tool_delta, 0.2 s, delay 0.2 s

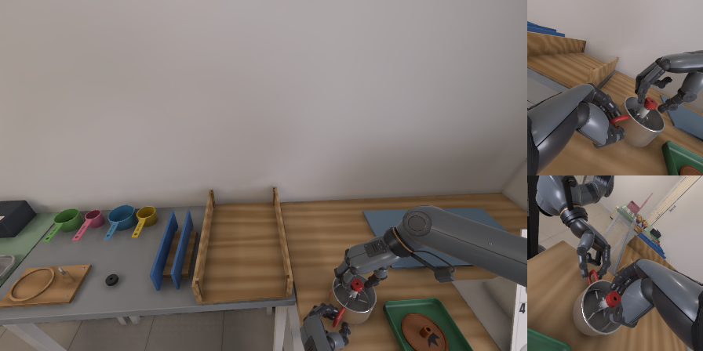R 228 557 322, 0 100 1, -100 0 0, 33, tips 17 22 123, 26 71 125, 6 71 125, -13 40 67. L 173 606 261, 70 50 50, 58 -1 -81, 18, tips 17 -30 123, 25 -64 125, 6 -64 124, -13 -40 67. Base. Camera 650, 0 59 81, 100 0 0

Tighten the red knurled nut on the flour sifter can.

R500500500500500417501t500500500i500500500m500500500r500500500 L500500500t500500500i500500500m500500500r500500500 B500500500
